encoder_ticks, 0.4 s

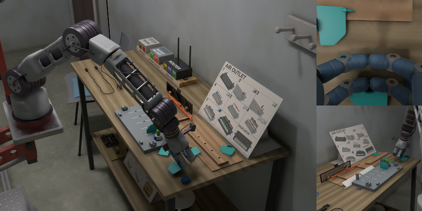R joints 57 49 79 23 39 14, 756 -577 23, 34 -7 -94, 3 -100 8, 0, tips 19 -7 130, 18 6 129, -18 8 131, -18 -8 130. Torso joints 323. Base. Camera 175 -1574 980, 37 77 -52, 90 -44 -1
2697,2608,2950,2306,2495,2212,0,19,-7,130,18,6,129,-18,8,131,-18,-8,130,323,0,0,2048

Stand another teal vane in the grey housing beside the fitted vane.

2694,2615,2955,2301,2477,2226,0,19,-7,129,18,5,129,-18,4,129,-18,-4,128,323,0,0,2048
